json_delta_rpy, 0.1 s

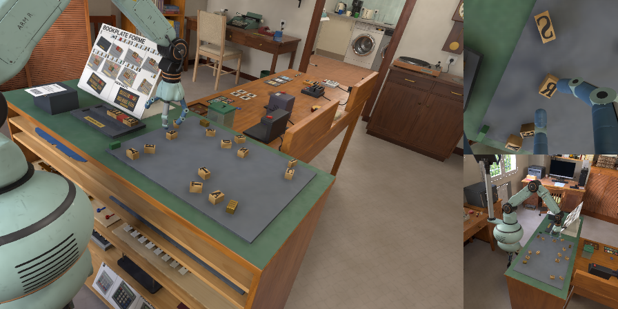R -51 -539 927, 1 0 -100, -100 2 -1, 101, tips 0 -111 126, 28 16 146, -28 16 147. Base. Camera -731 181 1412, 42 -75 -51, -81 -56 14

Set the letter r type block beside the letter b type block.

{"arm": {"position": {"x": -0.3, "y": 0.0, "z": -0.8}}}
